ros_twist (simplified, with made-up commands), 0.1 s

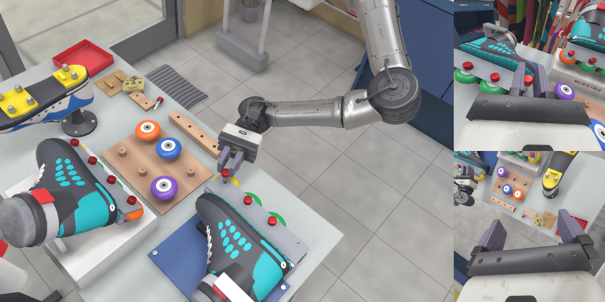R 485 -192 392, 54 43 -72, 56 -82 -7, 94. L 588 317 140, 94 34 -3, 34 -94 0, 18. Camera 988 645 865, -47 -39 -79, -69 72 6

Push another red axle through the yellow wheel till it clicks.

right_twist: {linear: {x: 0.000, y: 0.000, z: 0.000}, angular: {x: 0.00, y: 0.00, z: 0.00}}
right_gripper: {position: 0.094}
left_twist: {linear: {x: -0.001, y: 0.001, z: -0.026}, angular: {x: 0.00, y: 0.00, z: 0.00}}
left_gripper: {position: 0.000}
